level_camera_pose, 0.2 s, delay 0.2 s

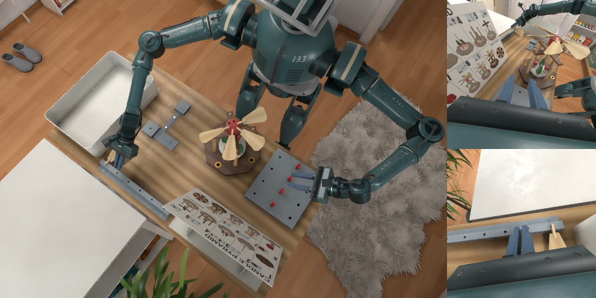R -431 1170 371, -37 71 -59, -85 -1 53, 5. L 234 1009 267, -83 47 29, 33 -1 94, 29. Base. Camera 2078, 0 94 35, 100 1 0
R392792343463571441415499553005 L558752317417547529533499594029 B500500500

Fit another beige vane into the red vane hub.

R415781351483572433403500524000
